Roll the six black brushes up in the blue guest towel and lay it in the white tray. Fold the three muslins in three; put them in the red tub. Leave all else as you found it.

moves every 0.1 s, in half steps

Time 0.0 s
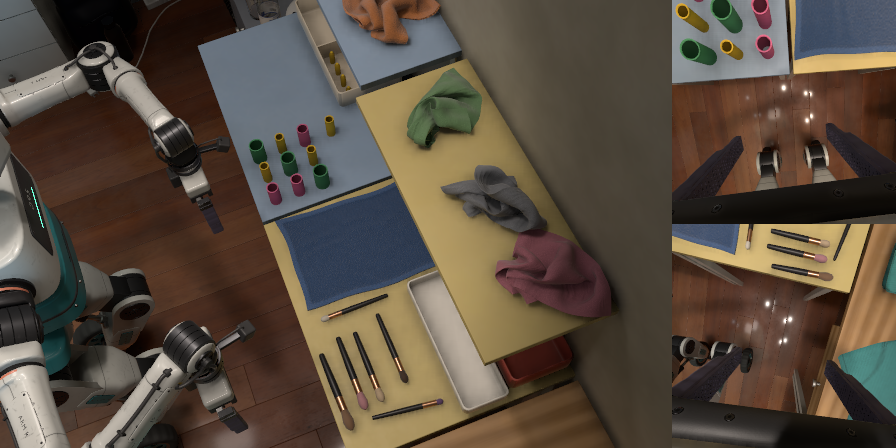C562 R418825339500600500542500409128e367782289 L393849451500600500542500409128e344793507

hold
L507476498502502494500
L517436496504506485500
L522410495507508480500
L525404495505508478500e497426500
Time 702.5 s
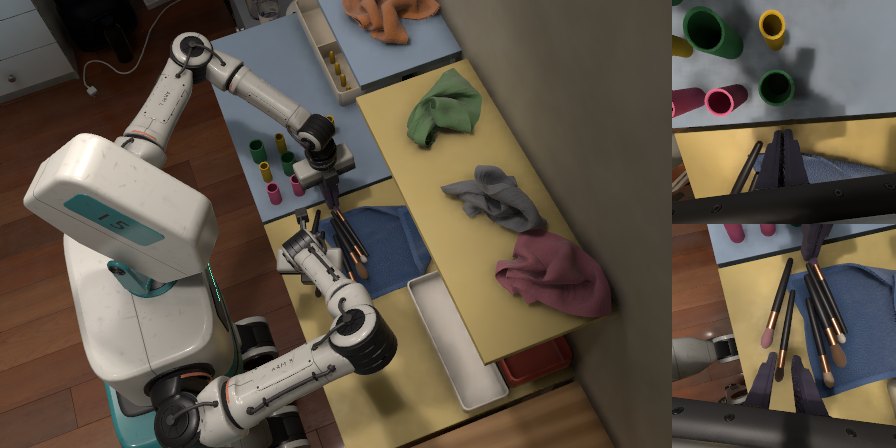C562 R454869416501597524600500496023e483764342 L461877464504600492591500542003e395786503

R497522503 L510500482
R499522502 L510500479
R500522500 L510500479
R500520500 L510500479
R500518500 L510500479
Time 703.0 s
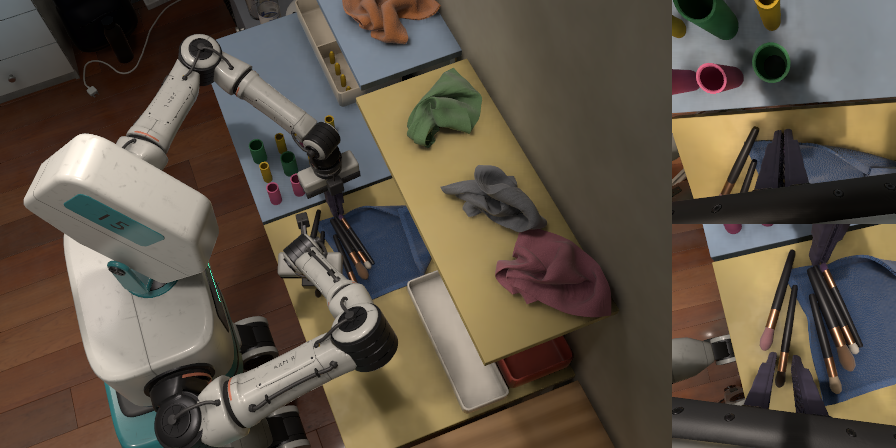C562 R453875416501597524600500496023e483768344 L464877459504600492591500542003e400785501

R500516500 L511500481
R500514500500500500497e498504509 L510500482
R500508500 L509500484
L509500484
L506500487
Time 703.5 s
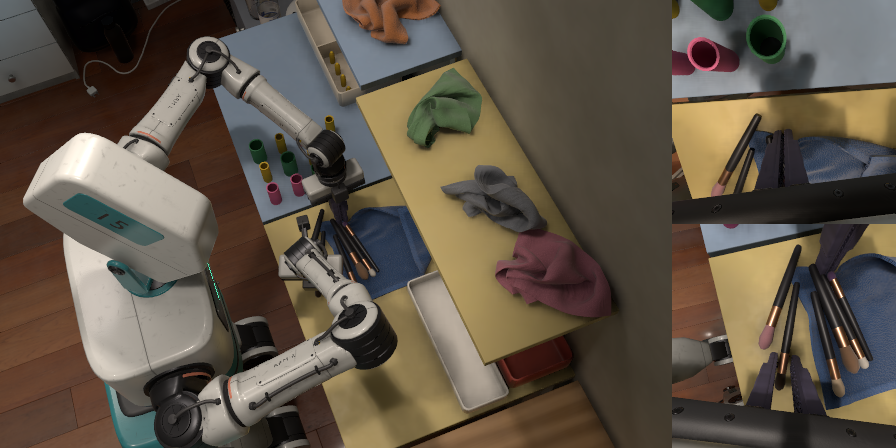C562 R453877416501597524600500496020e483769346 L466877454504600492591500542003e404786499

R500500500500500500497 L505500491
L501500498
R500500500500500500497 L496498507
L493498515
R500500500500500500497 L491500516
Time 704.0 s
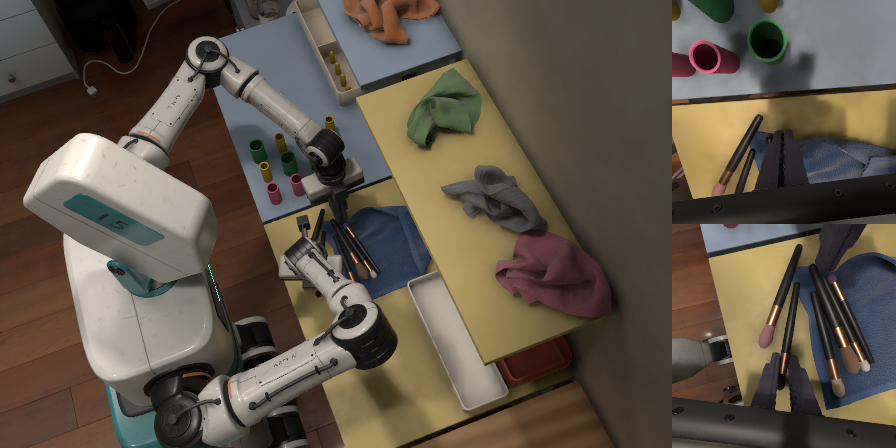C562 R453877416501597524600500496013e483770346 L465877455504600492591500542003e404786500

L491500516
L490500515
L488500514
L487500510
R500500500500500500496 L482500503
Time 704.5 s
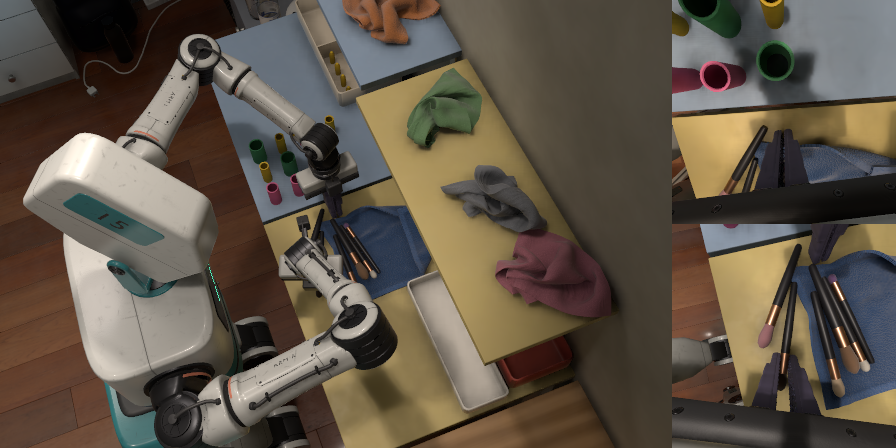C562 R453877416501597524600500496013e483770345 L462877458504600492591500542003e400786502

R500500500500500500509 L479500497
L481500492
L488500487
L499502483
L504502483
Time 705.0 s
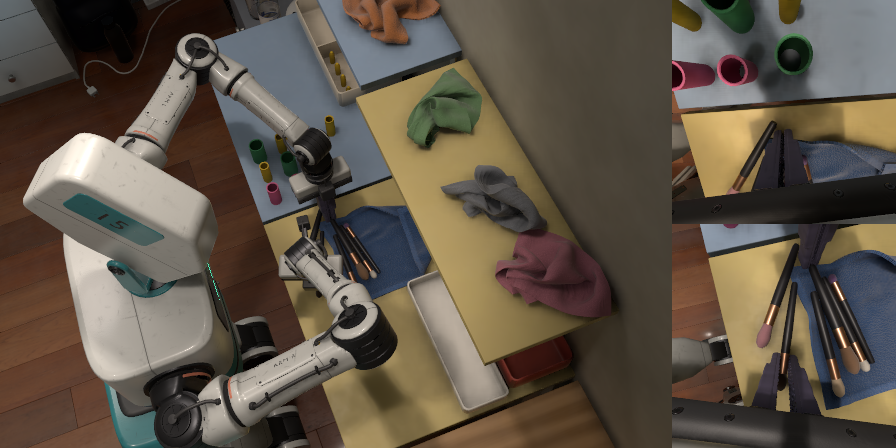C562 R453877416501597524600500496013e483770345 L459877455504600492591500542003e398786502

R500500500500500500509 L507500482
L507500485
L506500487
L505498491
L499494502
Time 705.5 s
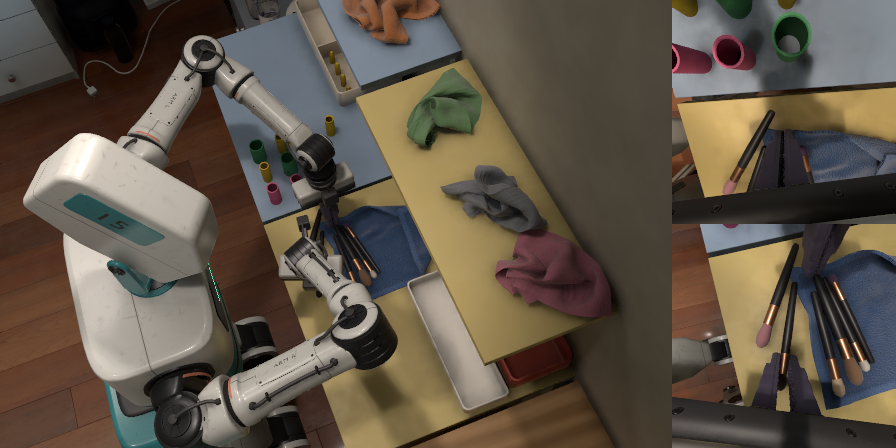C562 R453877416501597524600500496013e483770346 L461877452504600492591500542003e401786501

L494488513
L494480516e485484505
L498472512
L501466508
L502462507
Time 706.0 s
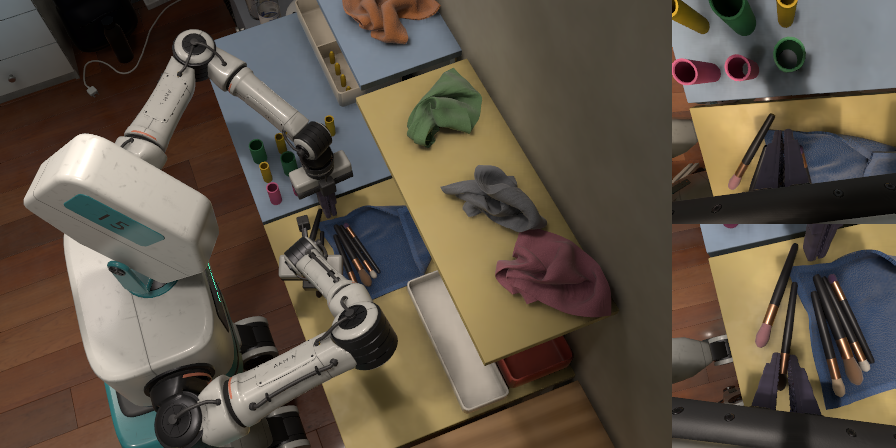C562 R453877416501597524600500496013e483770345 L460870456504600492591500542003e398783502

L505460507
L508460506
L509462505
L507468504
L503480503
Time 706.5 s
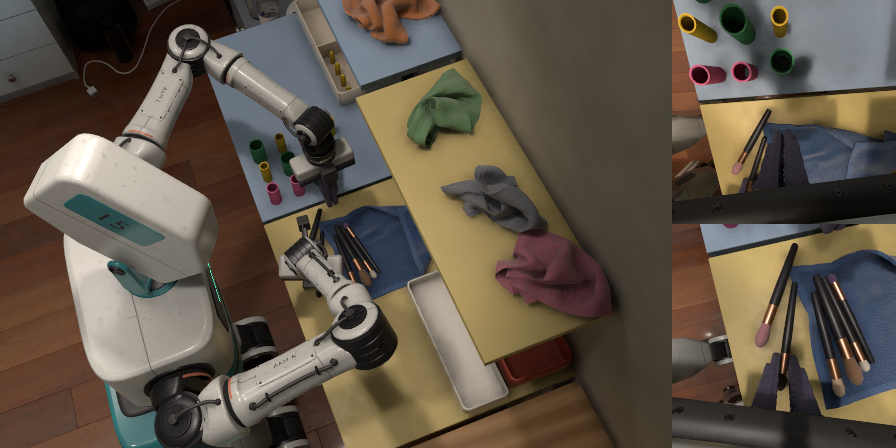C562 R453877416501597524600500496013e483770345 L462860457504600492591500542003e397779502

hold
hold
hold
hold
hold
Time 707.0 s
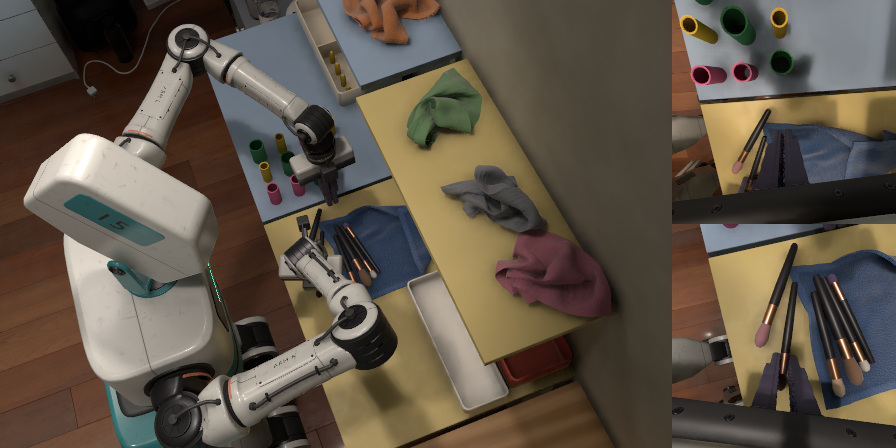C562 R453877416501597524600500496013e483770345 L462859457504600492591500542003e397779502

hold
hold
hold
hold
hold
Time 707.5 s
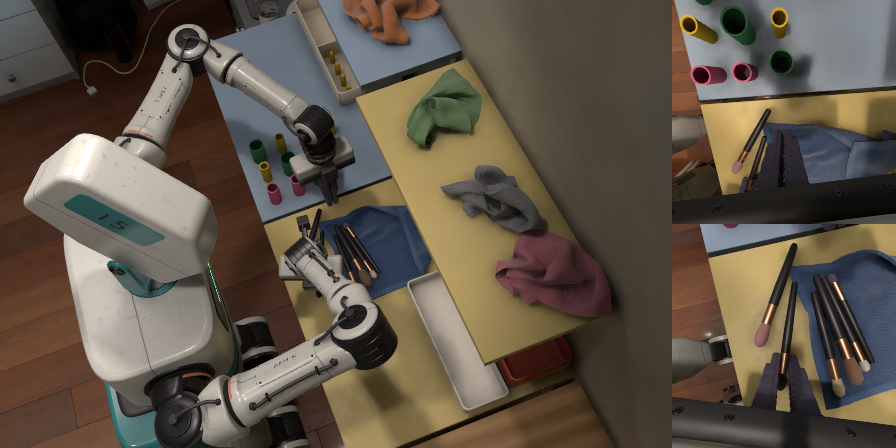C562 R453877416501597524600500496013e483770345 L462859457504600492591500542003e397779502

hold
hold
hold
hold
hold
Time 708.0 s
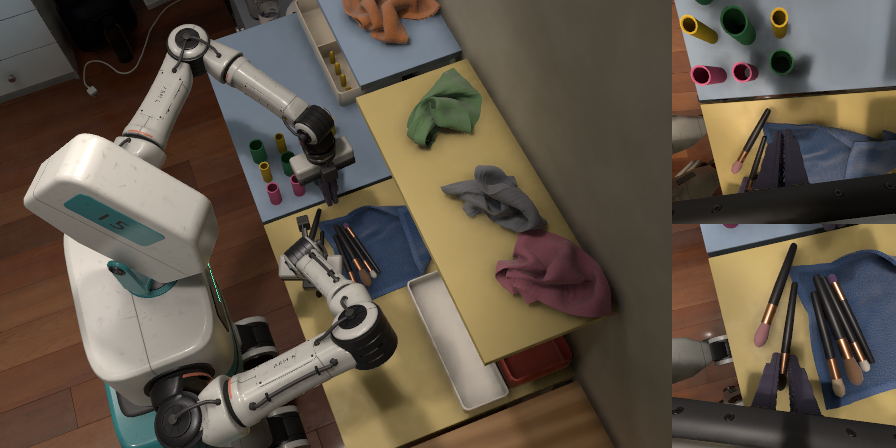C562 R453877416501597524600500496013e483770345 L462859457504600492591500542003e397779502

hold
hold
hold
hold
hold
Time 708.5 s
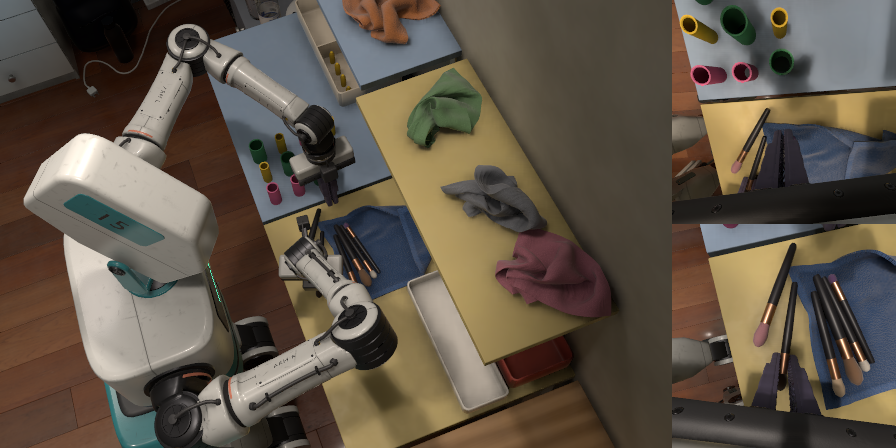C562 R453877416501597524600500496013e483770345 L462859457504600492591500542003e397779502

hold
hold
hold
hold
hold
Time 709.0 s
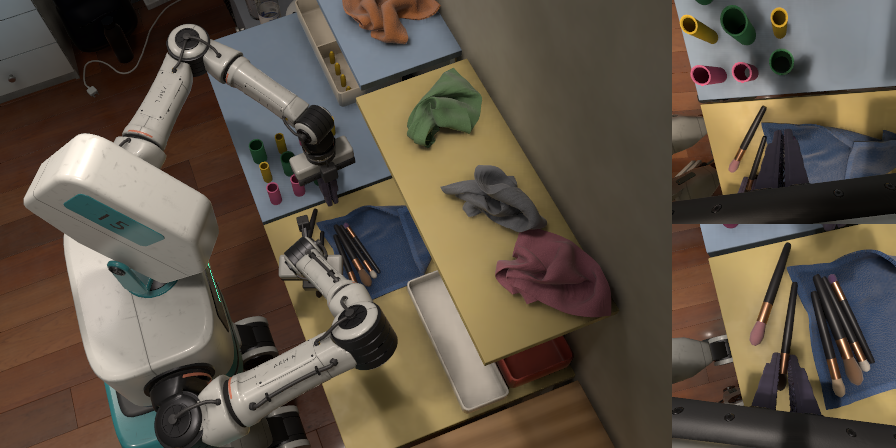C562 R453877416501597524600500496013e483770345 L462859457504600492591500542003e397779502

hold
hold
R500488500
R501474498500498500500
R504468498500496500500
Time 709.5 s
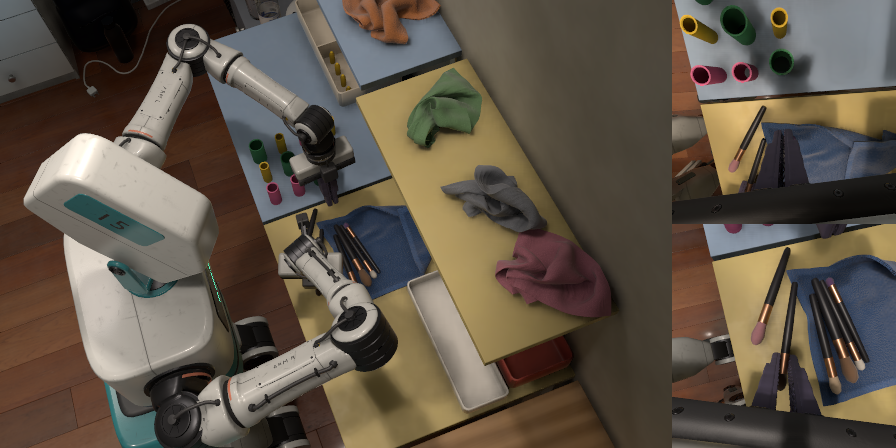C562 R454874416501597524600500497013e483768344 L462859457504600492591500542003e397779502

R506468500500496500500
R506470500500494500500
R508474499500492500500
R514484499500492500500
R520490501501490498500e503494487
